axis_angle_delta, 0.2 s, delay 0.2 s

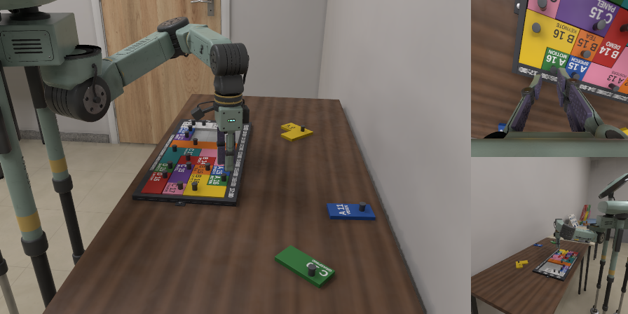R 569 -90 76, -1 0 -100, -4 100 0, 28. Base. Camera 452 -954 517, 14 89 -44, 99 -15 1

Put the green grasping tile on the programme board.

position: 3.1 -10.0 0.0; rotation: -0.01 -0.04 -1.00 16.6
base: 0.0 0.0 0.0
